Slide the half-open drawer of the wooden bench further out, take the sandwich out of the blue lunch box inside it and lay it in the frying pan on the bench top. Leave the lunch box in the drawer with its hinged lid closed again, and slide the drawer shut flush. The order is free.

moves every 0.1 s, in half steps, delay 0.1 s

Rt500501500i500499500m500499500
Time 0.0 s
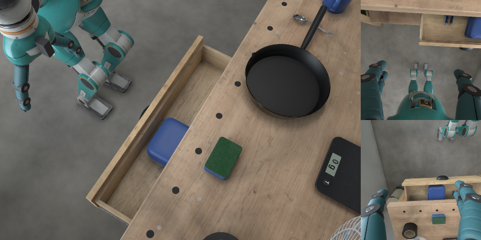C565 R445635336500600499550501587126t500425646i512574647m488574647e389612372 L519651430500600501450501413126t500575645i512426647m488426647e515617500

R507510495t500509500i500491500m500491500 L505500511
R515526488498502498500t500512500i500488500m500488500 L511500527
R529548477498502496500t500511500i500489500m500489500 L521500552
R540566468499504494500t500508499i500490499m500490499 L528500573
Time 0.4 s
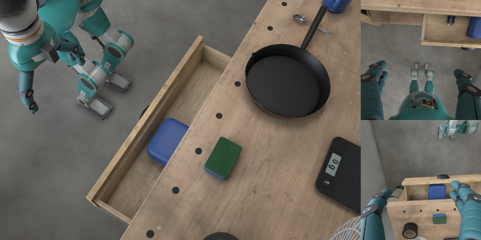C565 R447639334501600499551501586112t500435646i512564647m488564647e390613372 L520652434500600501450501413126t500575645i512426647m488426647e516617502

R548578463497504494500t500507500i500490500m500490500 L535500588
R553584459497504492500t500506500i500496500m500496500 L538500595
R555586458497504492500t500506500i500496500m500496500 L536500594e513510586
R553586457495506491500t500498500i500497500m500497500e523534468 L535500590e506510581
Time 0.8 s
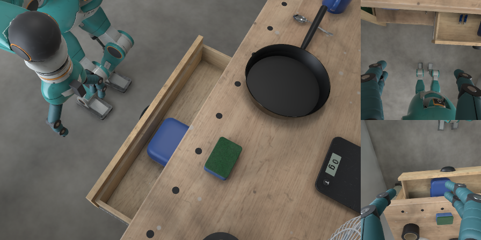C565 R457656326505600497553500585095t500443646i512555647m488555647e392617367 L528651453500600500450500413126t500575645i512426647m488426647e521620520

R553586457495506491500t500506501i500489500m500489500e525536468 L528500573e503510565
R553586457497504492500t500502500i500499500m500499500 L521500550
R553588457497504492500t500507500i500496500m500496500 L511500527
R553588457495504491500t500500499i500504500m500504500e538536480 L505500511
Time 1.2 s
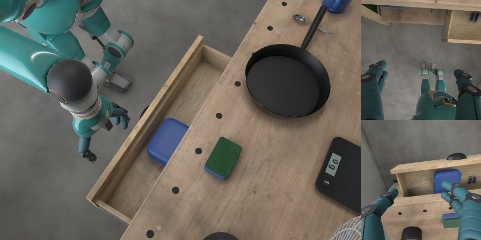C565 R469675317510599494556499583085t500447646i512549647m488549647e399624362 L533651467500600500450500413126t500575645i512426647m488426647e522622534

R544592464495504491500e529540477
R533600471497504494500
R522602484498502496500 L500500500
R511602493
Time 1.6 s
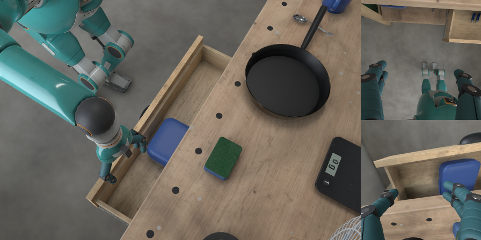C565 R477696310514599492558499581088t500447645i512552647m488552647e407631358 L533651467500600501450501413126t500575645i512426647m488426647e522622535

R502596498
R500584500
R496570502
R489556507
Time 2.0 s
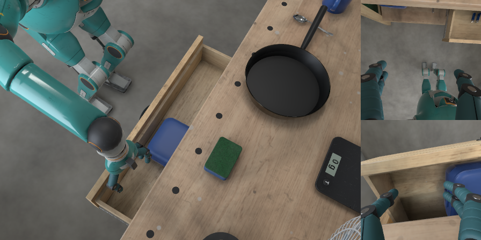C565 R478715310514599492558498581088t500446645i512552647m488552647e410636355 L533651467500600501450501413126t500575645i512426647m488426647e522622535

R479536512
R470516517e459500490
R457504524
R443500530
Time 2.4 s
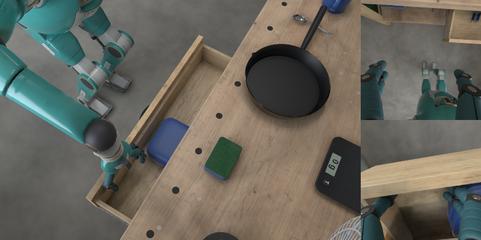C565 R473722313515599491558498581088t500447645i512552647m488552647e405638354 L533651467500600501450501413126t500575645i512426647m488426647e522622535

R425502540
R417502546
R421502544e376586475
R431504541e384632474
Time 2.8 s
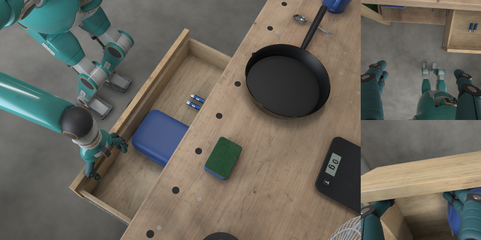C565 R459722321516598491557498582088t500447646i512552647m488552647e386640351 L533651467500600501450501413126t500575645i512426647m488426647e522622535

R432504537e403640488
R425502540500502502500e421618506
R421502540t500501500i500500499
R432502533
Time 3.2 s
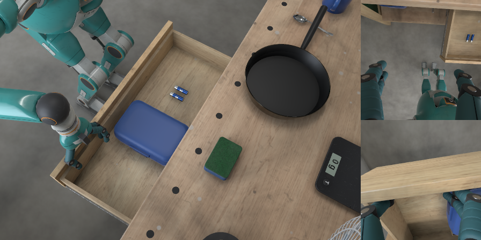C565 R445722329516598491557498582088t500447645i512552647m488552647e364667348 L534652467500600501450501413126t500575645i512426647m488426647e522622535

R454502521
R475502511
Ri500499500
Rt500498500
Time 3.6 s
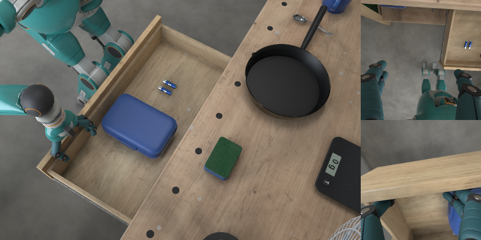C565 R437722333516598491558498582087t500448645i512552646m488552647e355677352 L534651467500600501450501413126t500575645i512426647m488426647e522622535

hold
R498496498i500499501
R505482494505500494500t500498500
R511460491509500489500
R513432489516500482500
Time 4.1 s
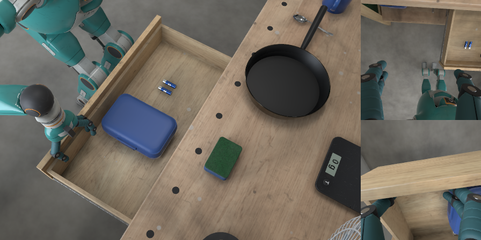C565 R437720333517598493557496582088t500447646i512552647m488552647e356677352 L533651467500600501450501413126t500575645i512426647m488426647e522622535

R519416492520498478500i500501500
R534426502523498474500t500501500
R557444510525498472500
R580472521525498472500
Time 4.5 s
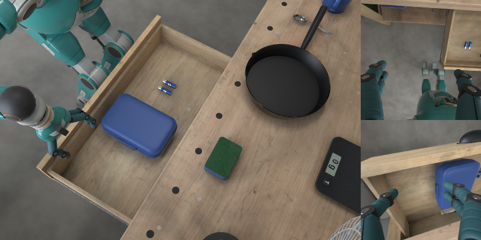C565 R443705332532595506555476580088t500446646i512552647m488552647e358677351 L533651467500600501450501413126t500575645i512426647m488426647e522622535

R594494528523498474500
R593504532521498474500
R585504529519498476500
R564504521516500482500
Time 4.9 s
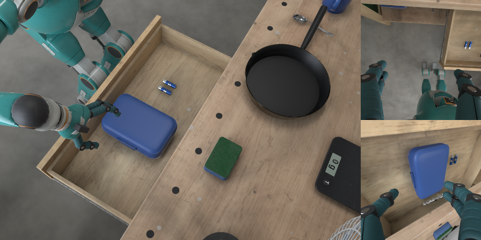C565 R461701338549584523547453575088t500447646i512552647m488552647e365672348 L533651467500600501450501413126t500575645i512426647m488426647e522622535

R543504515509500487500
R521502508
R506502503502500498500
R500502500
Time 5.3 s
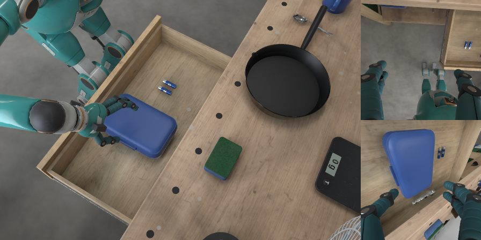C565 R472702341556577529542443571088t500447646i512552647m488552647e368669347 L533651467500600501450501413126t500575645i512426647m488426647e522622535

hold
R500502500
R500516498
R502532498
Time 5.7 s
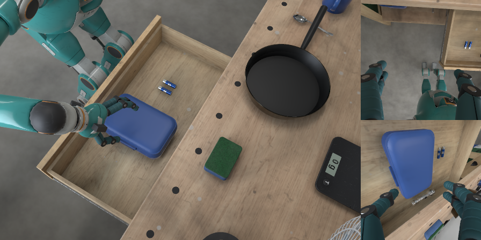C565 R472702342556577530542443570088t500447646i512552647m488552647e368669347 L533651467500600501450501413126t500575645i512426647m488426647e522622535

R502548496500498498500
R500558496
R500562496
R502560498498500500500
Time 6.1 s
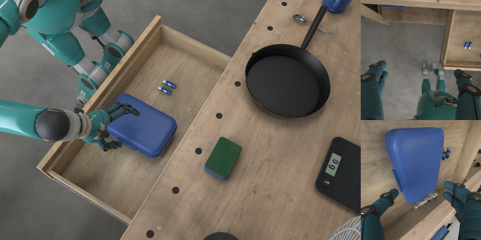C565 R472711341557577530541442571088t500447646i512552647m488552647e368673347 L533651467500600501450501413126t500575645i512426647m488426647e522622535

R506550503
R507536509
R510520515
R512504519500498500500
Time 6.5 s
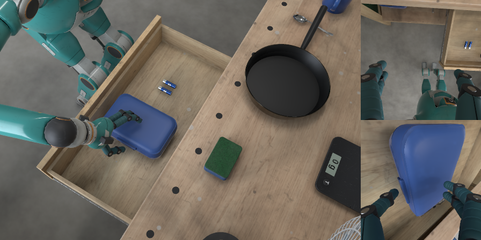C565 R473722341557577530541443571088t500447646i512552647m488552647e368676346 L533651467500600501450501413126t500575645i512426647m488426647e522622535

R508486515e504498498
R503474506
R500470502
R502466502
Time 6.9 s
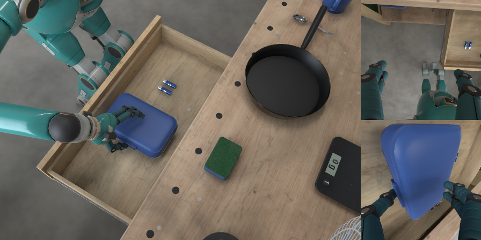C565 R474721344556577530540443571088t500447645i512552647m488552647e369676346 L533652467500600501450501413126t500575645i512426647m488426647e522622535

R503462506
R507454513498500500500
R512448523494500503500
R517446532489500505500
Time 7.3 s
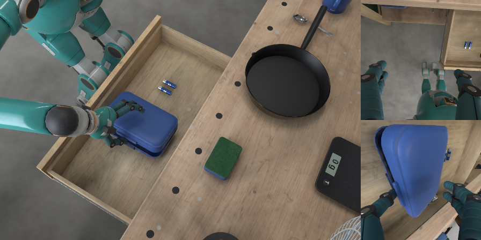C565 R475712346556577530540443572088t500447645i512552647m488552647e370671346 L533651467500600501450501413126t500575645i512426647m488426647e522622535

R522454537487500507500
R520464536485500510500
R520468536481500512500
R524472543474500513500
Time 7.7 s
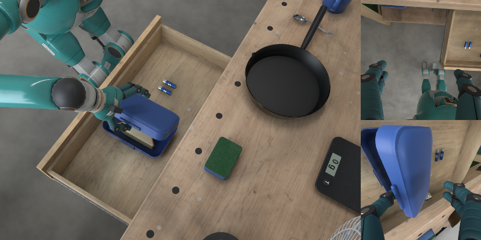C565 R479702353552583522543452577088t500447645i512552647m488552647e375650349 L533651467500600501450501413126t500575645i512426647m488426647e522622535

R527480547472500515500
R527486545470500517500e570406560
R525492545470500517500e570424558
R525496545470500517500e571442554
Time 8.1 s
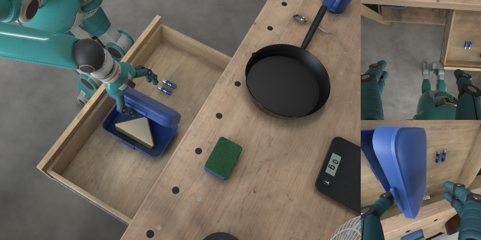C565 R484698362542591504547474584088t500447645i512552647m488552647e388623362 L533651467500600501450501413126t500575645i512426647m488426647e522622535

R525500547470500517500e570466542
R525500545472500517500e563498513
R524500541476500514500e555520490
R519500530483500508500e544526483
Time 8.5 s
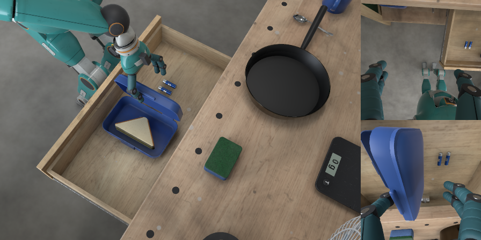C565 R489698371530594484549500587088t500447645i512552647m488552647e403615370 L534652468500600501450501413126t500575645i512426647m488426647e522622535

R514500522490500503500e530522487
R507498509496500502500e513514491
hold
hold
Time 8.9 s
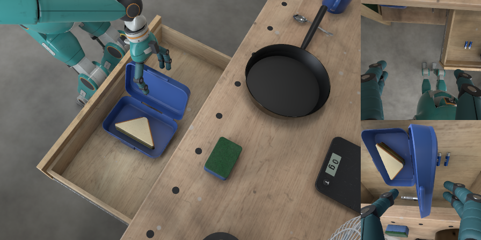C565 R492698376525594475549510587088t500447645i512552647m488552647e410620367 L534652467500600501450501413126t500575645i512426647m488426647e522622535

hold
R500482500500500496500t500502500e489506491
R496462502501500494500t500507500i500495500m500496500e478512484
R484442502503502490500t500503500i500497500m500497500e458510481
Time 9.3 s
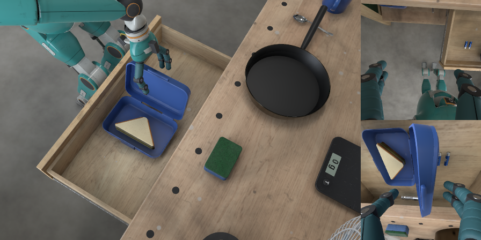C565 R493696376526593476549509587087t500447645i512552647m488552647e409620367 L534651467500600501450501413126t500575645i512426647m488426647e522622535

R469434505505502486500t500505500i500496500m500496500e440508480
R442448500503500486500t500514499i500489500m500489500
R419478485503500488500t500499500i500498500m500498500
R422506456t500507500i500492500m500492500
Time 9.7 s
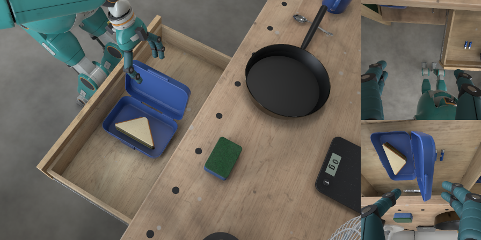C565 R486684377534591478550502587075t500455645i512547647m488547647e396623361 L533651467500600501450501413126t500575645i512426647m488426647e522622535

R441526429t500492500i500504500m500504500
R465546428t500495500
R482564442
R496576457
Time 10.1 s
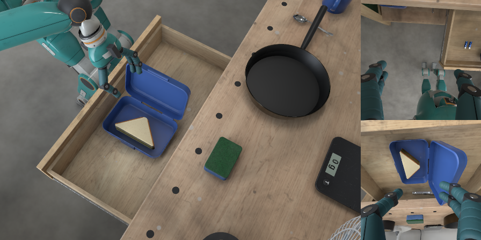C565 R473689365537590479550499587074t500454646i512545647m488545647e380639352 L533651467500600501450501413126t500575645i512426647m488426647e522622535

R507580471
R512580477
R512578479
R508562483
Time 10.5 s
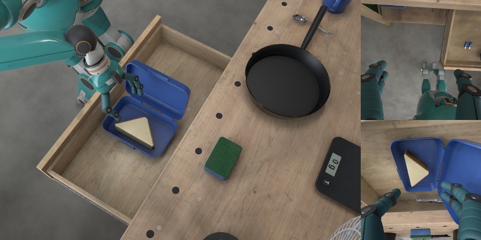C565 R473706357537591479550500587079t500451646i512547647m488547647e380643351 L533651467500600501450501413126t500575645i512426647m488426647e522622535

R505542488
R503522494
hold
hold
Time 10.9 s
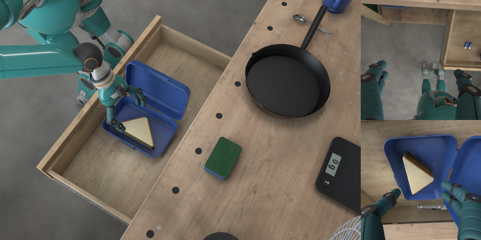C565 R475716354537591479550500587079t500451646i512547647m488547647e383642351 L533651467500600501450501413126t500575645i512426647m488426647e522622535

hold
R506512499
R513526495
R515538492
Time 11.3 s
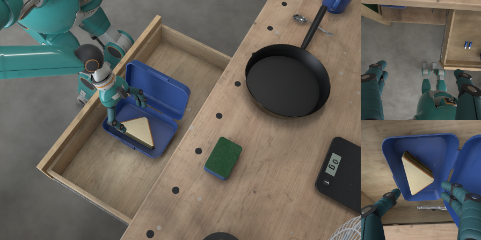C565 R475717354537591479550500587079t500451646i512547647m488547647e384641351 L533651467500600501450501413126t500575645i512426647m488426647e522622535

R517542490500498498500
R513540491
R507536495
R504532498
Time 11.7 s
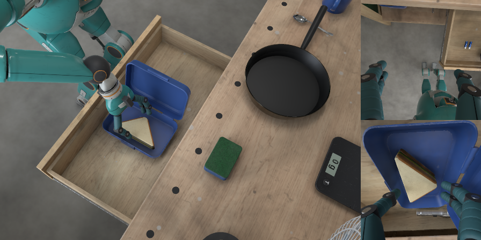C565 R478726352537590479549500587079t500451646i512547647m488547647e390639352 L533651467500600501450501413126t500575645i512426647m488426647e522622535

R504532498
R504530498
R504524498
R502514498
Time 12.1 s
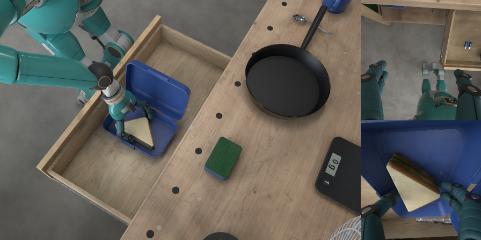C565 R479733352537590479549500587079t500451646i512547647m488547647e395638352 L533651467500600501450501413126t500575645i512426647m488426647e522622535

hold
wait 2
Rt500506500i500495500m500496500
hold
Rm500496500
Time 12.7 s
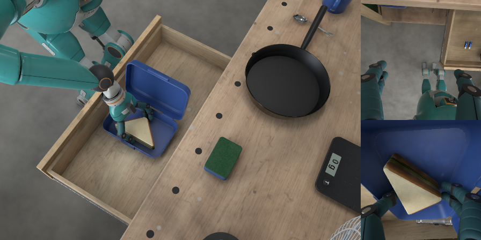C565 R479734352537590479549500587077t500452646i512547647m488547647e397638352 L533651467500600501450501413126t500575645i512426647m488426647e522622535

Rt500504500i500495500m500495500
Rt500499500i500495500
Rt500498500m500495500
Ri500501500m500495500
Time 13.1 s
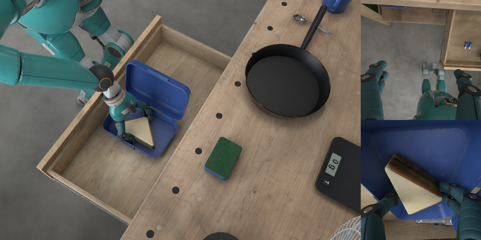C565 R479734352537590479549500587068t500457646i512542647m488542647e397638352 L533651467500600501450501413126t500575645i512426647m488426647e522622535

Rm500495500
Rm500495500
Rt500503500i500497500m500498500
Rt500507499i500493499m500496499
Rt500511499i500491499m500495499
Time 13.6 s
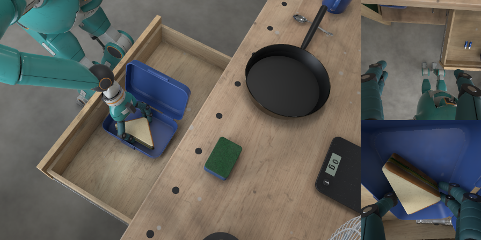C565 R479734352538590479549500587068t500454646i512542647m488538647e397638352 L533651467500600501450501413126t500575645i512426647m488426647e522622535

Rm500494499
Rt500510499i500492499m500492499
R500492500t500510499
R498480502i500492499m500492499
R498464502
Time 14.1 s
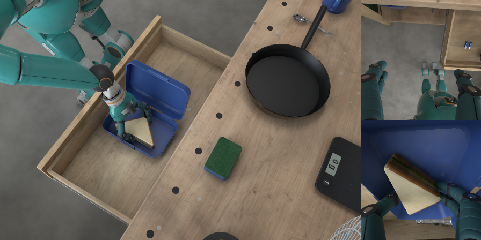C565 R479733352537590479549500587062t500458645i512538646m488536647e396638352 L533651467500600501450501413126t500575645i512426647m488426647e522622535

R498450500
R498444502
R498444502
R498452502t500510499i500491499m500493499
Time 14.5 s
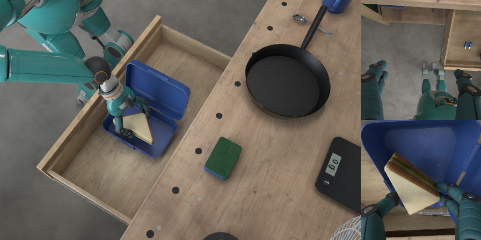C565 R479724352538590479549499587060t500459645i512537646m488535646e390638352 L533651467500600501450501413126t500575645i512426647m488426647e522622535

R498462500
R498476500
hold
hold
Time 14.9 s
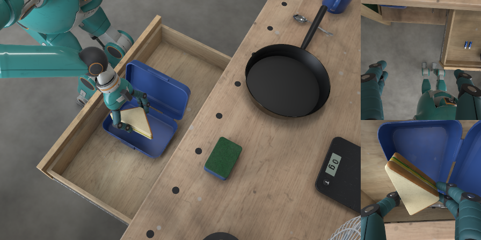C565 R478715352538590479549499587057t500460645i512536646m488533646e386639352 L533651467500600501450501413126t500575645i512426647m488426647e522622535

hold
hold
Re507484509
Rt500509499i500491499m500493499e510470515
R502498502e514464520
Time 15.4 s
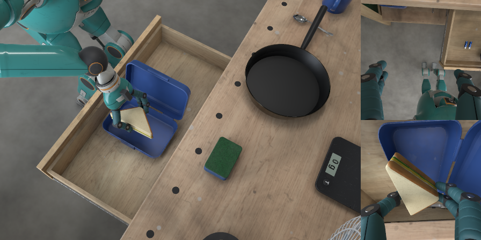C565 R478715352537590479549500587055t500461645i512535646m488533646e387637352 L533651467500600501450501413126t500575645i512426647m488426647e522622535

Re516460524
Re519456528
Re523452533
R500500500e526452537
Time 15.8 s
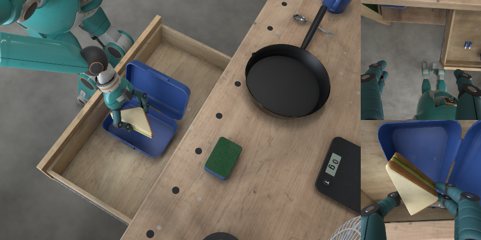C565 R479715352538590479549500587054t500462645i512534646m488531646e390629357 L533651467500600501450501413126t500575645i512426647m488426647e522622535

Re528454539
Re528458539
R493488487504500498500
R487476472509500493500e441534470
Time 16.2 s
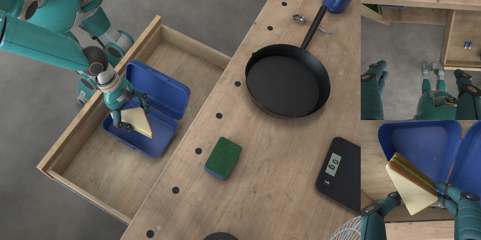C565 R479715352538590479549500587053t500462645i512534646m488531646e395619365 L533651467500600501450501413126t500575645i512426647m488426647e522622535

R478470457513500489500
R475464451516500486500e415558467 L498500498
R477460449516500486500e426548480
R478454445518500484500e441534492
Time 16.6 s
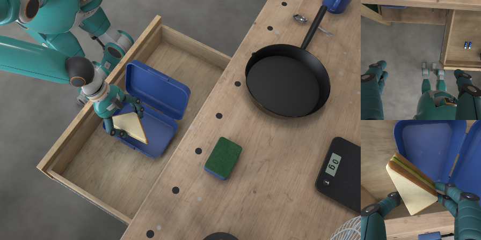C565 R475709344544589487549488586053t500462645i512534646m488531646e380628359 L533651467500600501450501413126t500575645i512426647m488426647e522622535

R478448441520500482500
R484436438518500482500
R496422439512498485500
R514412447505498488500
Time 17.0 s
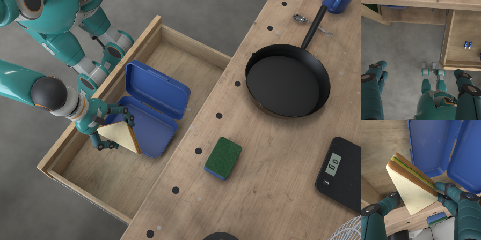C565 R471697332556583499547470583053t500462645i512534646m488531646e370634358 L533651467500600501450501413126t500575645i512426647m488426647e522622535

R534408459499496492500
R546420479494496495500
R553442497494498497500e563632432
R557460510492500499500e590622443 L500500500
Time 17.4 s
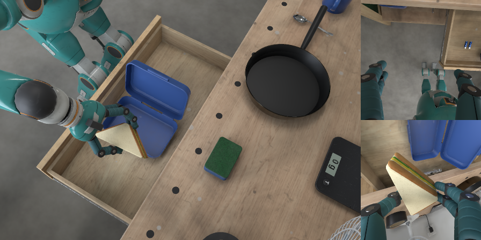C565 R477679324561579502542467585053t500462645i512534646m488531646e374646350 L533651467500600501450501413126t500575645i512426647m488426647e522622535

R581466535490496501500e611594459
R593480554490496501500e613552478 Le500500502
R592494562488496503500
R592494566488496503500
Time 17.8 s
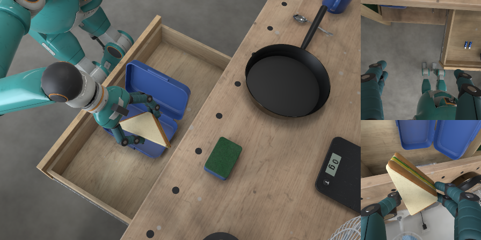C565 R492673329560580499540471587053t500462645i512534646m488531646e394665342 L533652467500600501450501413126t500575645i512426647m488426647e522622535

R592494566490496501500
R592496566490496501500
R590498564490496501500t500509499m500496500
R590498564490496501500
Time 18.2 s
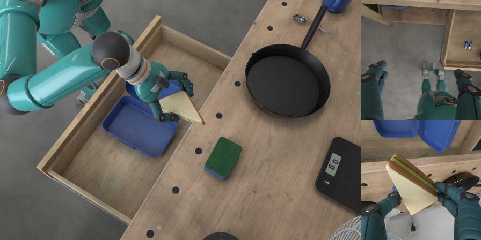C565 R512672343559581494538479590053t500462645i512534646m488531646e416667343 L533651467500600501450501413126t500575645i512426647m488426647e522622535

R592498564490496503500
R592496564490496503500
R590496562490496501500
R590498564490496501500
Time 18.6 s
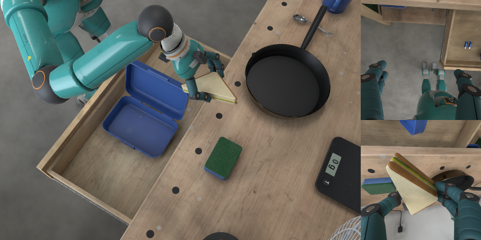C565 R532672357557581490535487593053t500463645i512534646m488531647e437665351 L533651467500600501450501413126t500575645i512426647m488426647e522622535

R590498564490496501500
R590498564490496501500
R588498564492496503500
R584498561492496501500
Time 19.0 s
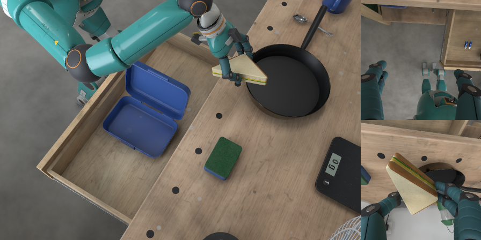C565 R551671370556581486533494594053t500463645i512534646m488531647e455661365 L533651467500600501450501413126t500575645i512426647m488426647e522622535

R569498550492496501500
R549498533494496499500
R526498517496498500500
hold
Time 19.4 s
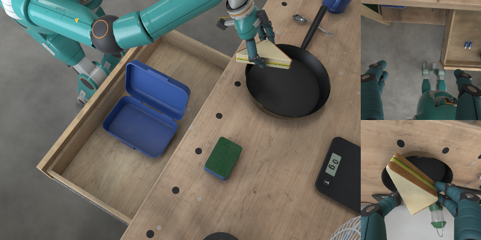C565 R566671381555581483530500595052t500463645i512534646m488531647e467656381 L533651467500600501450501413126t500575645i512426647m488426647e522622535

R502500502
hold
hold
R508504497500500498500
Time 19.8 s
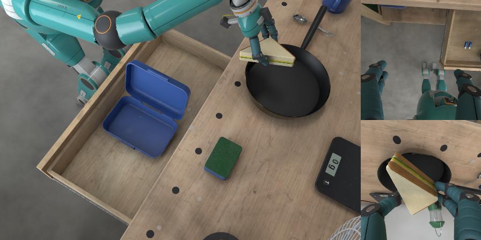C565 R567671382556581482530501595052t500463645i512534646m488531647e468655382 L533651467500600501450501413126t500575645i512426647m488426647e522622535

R521510490501500494500
R535518488499500492500
R544528483497500490500
R542536486497500492500
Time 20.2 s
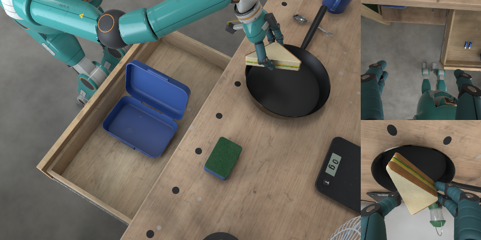C565 R573674380559579482530500596052t500463645i512534646m488531647e469656384 L533651467500600501450501413126t500575645i512426647m488426647e522622535

R529542489
R519546494500500498500
R513548495
R508542497
